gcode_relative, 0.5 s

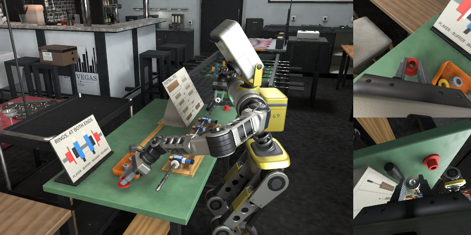R 74 -636 61, 23 61 -76, -94 35 0, 35. L 589 304 46, 73 13 -67, 19 -98 2, 26. Base. Camera 391 1353 740, -1 -93 -38, -100 2 0

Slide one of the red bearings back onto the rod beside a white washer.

T1 G91 G1 X6.4 Y14.0 Z-11.6 A0.0 B0.0 C0.0 S0.0
T2 G91 G1 X-40.7 Y39.7 Z18.1 A-17.7 B26.4 C12.1 S0.0
